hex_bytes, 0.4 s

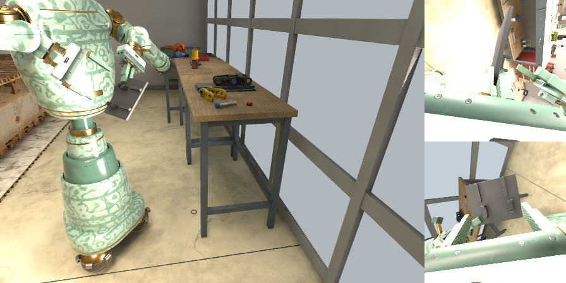R -363 190 813, 68 65 34, -40 72 -56, 100. L -311 209 918, -8 67 -74, -42 -70 -58, 8. Base. Camera 1281, 1 44 90, 100 -2 0

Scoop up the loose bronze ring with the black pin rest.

800800800800800800180800800800800800800FEF78F6E4736
